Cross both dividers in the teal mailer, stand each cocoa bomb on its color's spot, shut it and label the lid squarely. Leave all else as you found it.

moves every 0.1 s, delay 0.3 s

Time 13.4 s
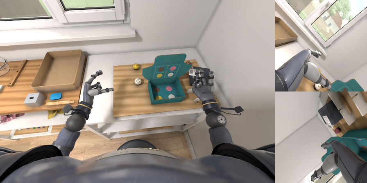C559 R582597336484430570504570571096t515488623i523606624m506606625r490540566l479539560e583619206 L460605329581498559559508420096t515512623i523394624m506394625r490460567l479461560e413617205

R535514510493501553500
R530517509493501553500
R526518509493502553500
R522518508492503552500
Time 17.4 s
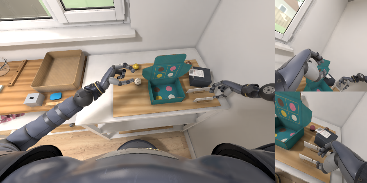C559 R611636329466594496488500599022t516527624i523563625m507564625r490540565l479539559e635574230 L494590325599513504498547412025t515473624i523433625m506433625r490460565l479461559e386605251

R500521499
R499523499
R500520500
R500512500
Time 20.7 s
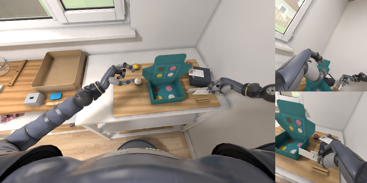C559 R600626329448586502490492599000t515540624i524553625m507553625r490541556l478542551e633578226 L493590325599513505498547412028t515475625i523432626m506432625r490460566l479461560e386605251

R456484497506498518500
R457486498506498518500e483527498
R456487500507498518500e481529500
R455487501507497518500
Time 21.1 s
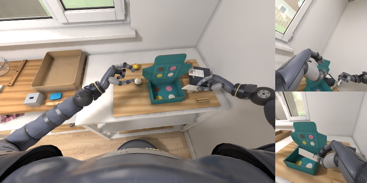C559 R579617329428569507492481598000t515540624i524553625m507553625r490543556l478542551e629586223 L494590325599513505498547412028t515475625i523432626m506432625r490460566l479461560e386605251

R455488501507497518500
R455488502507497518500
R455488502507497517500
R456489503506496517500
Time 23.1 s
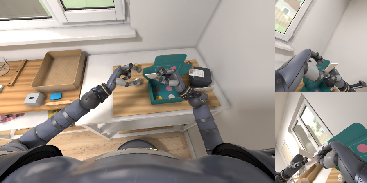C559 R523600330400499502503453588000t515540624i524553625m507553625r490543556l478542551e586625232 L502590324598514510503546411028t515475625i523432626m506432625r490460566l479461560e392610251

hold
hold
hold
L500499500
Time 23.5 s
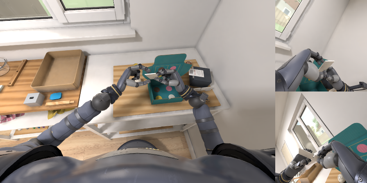C559 R523600330400499502503453588000t515540624i524553625m507553625r490543556l478542551e586625232 L511591325598514512504547412028t515475625i523432626m506432625r490460566l479461560e402617253

Lt500495500i500506500m500504500
Lt500494500i500507500m500505500
Lt500494500i500507500m500505500
Lt500495500i500507500m500505500
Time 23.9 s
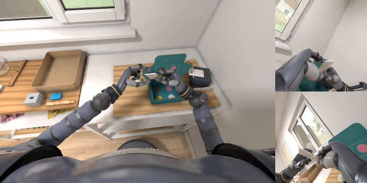C559 R524600330400499502503453588000t515540624i524553625m507553625r490543556l478542551e586625232 L511590325598514512504547412028t515475625i523432626m506432625r490460566l479461560e402617254

Lt500495500i500507500m500505500
Lt500495500i500507499m500505500
Lt500495500i500507499m500505500
Lt500495500m500505500
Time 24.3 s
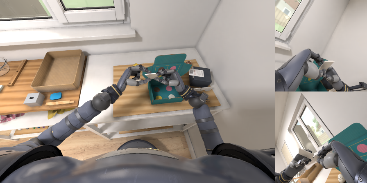C559 R523600330400499502503453588000t515540624i524553625m507553625r490543556l478542551e586625232 L511590325598514512504547412013t515467625i523441626m506438625r490460566l479461560e402617254

Lt500495500m500506500
Lt500499500i500500499m500506500
Lt500493497i499504498m500502498r500500499l500500499
Lt501487495i498507498m499503497r500500497l500500497
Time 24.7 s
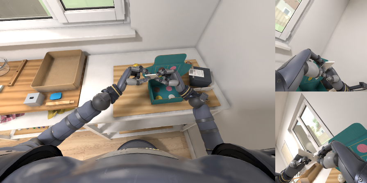C559 R523600330400499502503453588000t515540624i524553625m507553625r490543556l478542551e586625232 L511590325598514512504547412002t515462625i524447626m506445626r490460566l479461560e402617254

Lt502481493i498509497m499506496l501500497
Lt502483493i498510496m499507496r500500497
Lr500500497l501499497
hold
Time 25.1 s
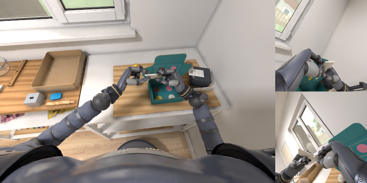C559 R523600330400499502503453588000t515540624i524553625m507553625r490543556l478542551e586625232 L511590325598514512504547412000t515461624i524448626m506446625r490460564l478461558e402617254

Lr500500497l500500498
Rt502513496i498494498m499493497 Lr500500497l500500498
Rt501504499i499498499m500498499
Rt500499500i500501500m500501500
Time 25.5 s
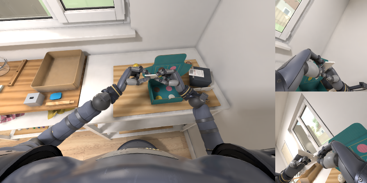C559 R523600330400499502503453588000t515540624i524552625m507553625r490543556l478542551e586625232 L511590325598514512504547412000t515461624i525449625m506447625r490460561l479460555e402617254

Rt500498500i500502500m500502500 Lr499499498l500499498
Rt500497500i500503500m500503500
Rt500496500i500504500m500504500
Rt500490500i500512500m500510500r500498504l500498504 Lt502483494r500498499l500499499
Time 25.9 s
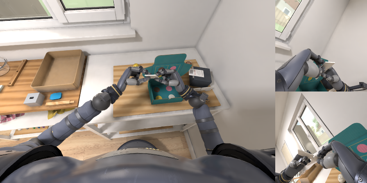C559 R523600330400499502503453588001t515538625i524554625m507555625r490543556l478542551e586625232 L511590325598514512504547412000t515461624i525449625m506447625r491460558l479460553e402617254

Ri500510500r500499504l500499503
Rr500498507l501498506
Rr500500504l501500503
Rr500500503l500500503
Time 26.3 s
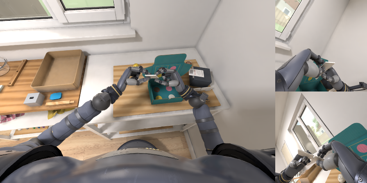C559 R523600330400499502503453588016t515531625i524562625m507562625r490542558l478541553e586625232 L511590325598514512504547412000t515461624i525449625m506447625r490458556l478459551e402617254

Rm499501500r500500502l500500502
Rr500500502
hold
R502500500r500500501l501500501
R511500499r500499501
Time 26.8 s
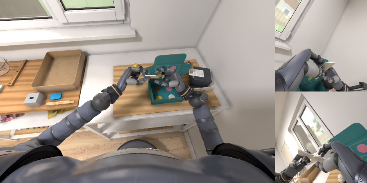C559 R523600330400499502503453588024t515527625i524566625m506566625r490541564l478540558e586625232 L511590325598514512504547412000t515461624i525449625m506447625r490458556l478458551e402617254

R521500499500500499500 L498500499
R528500499498501495500r500499501l500499501 L490499498
R532501499497502491500 L482497498501500502500
R535502500496502486500 L479496498503500506500i496510496m500506497
R537504502495502484500e546472498 L481497498506501511500
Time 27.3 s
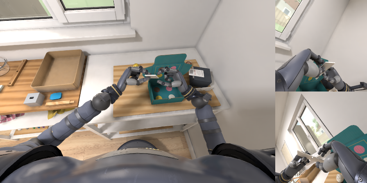C559 R528600330400500502502453588024t515527625i524566625m506567625r490540565l479540559e588625231 L511590325598514512504547412000t515461624i525449625m506447625r490458556l478458551e402617253

R539507504494503483500e545468498 L486499499508502514500
R540510505494503483500 L491500500509503516500
R540512505494503482500 L495502500509503516500
R540513506494502482500 L498504500508503516500e482465525
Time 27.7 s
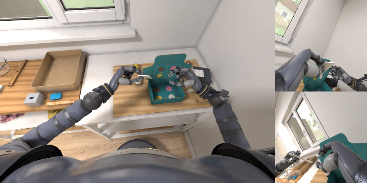C559 R543601331402519505497458591024t515527625i524566625m506567625r490540566l478539560e604616230 L502590324597522513500551414000t515461624i523448625m506447625r490458556l478458551e392609254

R539514507494502482500 L500504500508504516500e486465527
R539516508494503483500 L501505501509504516500e489467526
R538517508495503483500 L502506501509504515500e493468525
R536517508495503482500 L503506500509504515500e496469524
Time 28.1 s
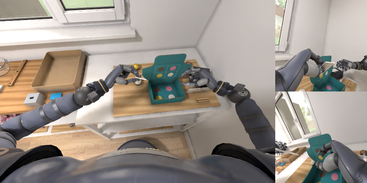C559 R561608333410544506491468594024t515527625i524566625m506567625r490540566l478539560e619603230 L500591324590543513483559421000t515461624i523448625m507447625r490458556l478458551e382595263

R535518509494503482500 L504506499508505516500e499470524
R535520510494503482500 L504507499508505516500e501470524
R536521511494502482500 L505507499508505516500e504471524
R537523512494503482500 L505507498508505516500e506473523
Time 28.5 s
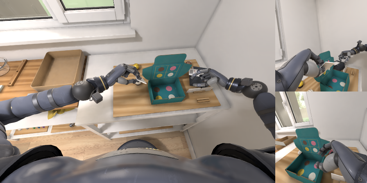C559 R578615337425566505488479597024t515527625i524566625m506567625r490540566l478539560e628591232 L500594324578560515464563431000t515461624i523448625m507447625r490458556l478458551e378581273

R538524513495503483500 L506508498508506516500e507473523
R537525512495503483500 L506508497508506516500e510473523
R531521511495502485500 L505507497508506515500e512472522
R524516508497502489500 L505507496508506515500e514474521
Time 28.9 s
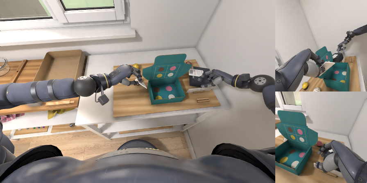C559 R594625341445584501488491599024t515527625i524566625m506567625r490540566l478539560e633581239 L502598324563576518445559442000t515461624i523448625m507447625r490458556l478458551e380570283

R513509504499501494500 L505508496507506516500e516476521
Rm500502501 L506508496507506516500e518476521
L507508497507506516500e520474521
R503505501m499503502e500501501 L508508497508506516500e522475520
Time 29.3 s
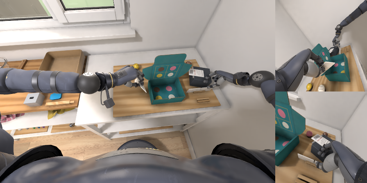C559 R608635346463593497490499599023t515527625i524566625m506565624r490540566l478539560e634579245 L503602323546586523427551454000t515461624i523448625m507447625r490458556l478458551e384558293

Rm499504502e500502501 L507509496508506516500e524476519
R502504500 L506508496507506516500
Rm498506502 L506508496507506516500
L507508496507507515500
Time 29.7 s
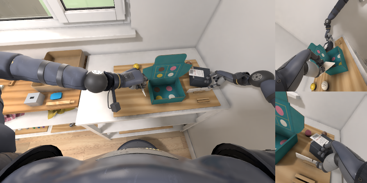C559 R609635347466594497490499599023t515527625i524566625m507563624r490540566l478539560e634579246 L505606321527592529413536466000t515461624i523448625m507447625r490458556l478458551e393548302

Rm498506502 L507509495507507515500
Rm498507503 L506509496507506515500
L505507496506505513500
Rm499508503 L504505497504504510500
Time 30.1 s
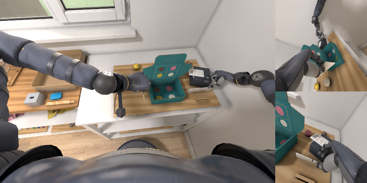C559 R609634347466594497490499599023t515527625i524566625m507564624r490540566l478539560e634579246 L506609319509592538404518478000t515461624i523448625m507447625r490458556l478458551e405539310

L503503499502502505500
hold
Rm498509502
hold
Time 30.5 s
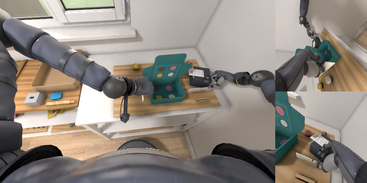C559 R609634347466594497490499599023t515527625i524566625m506564625r490540566l478539560e634579246 L507612318495589546401501487000t515461624i523448625m507447625r490458556l478458551e417532314

hold
Rm498509503
Rm498510503 L503500502
L504501503
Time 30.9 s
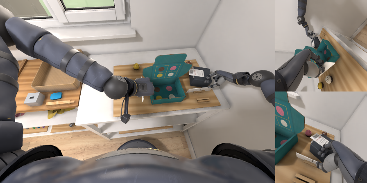C559 R609634347466594497490499599023t515527625i524566625m506565625r490540566l478539560e635579246 L507613317494589546401500487000t515461624i523448625m507447625r490458556l478458551e418532314

hold
Rm499510503
hold
Rm499511504
R503509501
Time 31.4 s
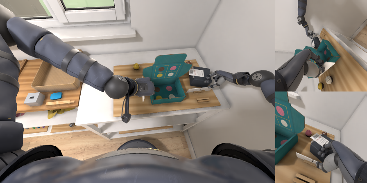C559 R609634347466594497489499599024t515527625i524566625m506565625r490540566l478539560e635578246 L508613318494589546401500487000t515461624i523448625m507447625r490458556l478458551e419532315

R504520501498500500500
R504531500 L501501502500500501500
R504539499496499500500m498514504
R504544497m498516506
R504544496493500500500m498519508
R506507507499500501500m498522510
